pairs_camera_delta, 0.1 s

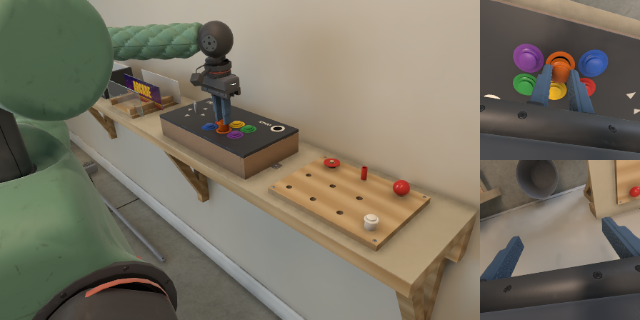R 436 -85 443, 7 87 48, -60 -35 72, 110. L -46 -114 1003, 6 87 49, -66 -33 68, 23. Camera 491, -7 -87 -49

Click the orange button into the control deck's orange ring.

R: position x=+0 y=+0 z=+0 rotation rx=+0.1 ry=+0.0 rz=+0.0 | L: position x=+0 y=+10 z=+5 rotation rx=+0.0 ry=+0.1 rz=-0.1 grip=-10
